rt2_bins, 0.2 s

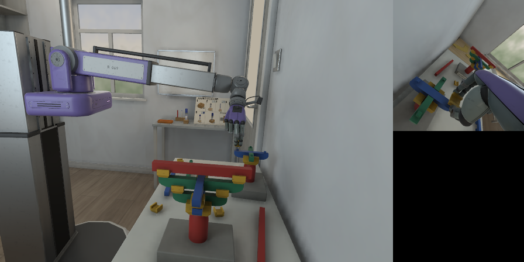R 738 -223 936, 0 -2 -100, -26 -97 2, 23, tips 15 28 122, 24 66 123, 7 66 122, -8 28 65, -17 31 56. Base. Camera 539 -983 1149, 5 97 -23, 100 -5 4

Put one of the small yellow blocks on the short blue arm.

0 128 127 121 128 128 128 232 128 128 128 128 128 128 128 128 128 128 128 128 128 128 128 128 128 128
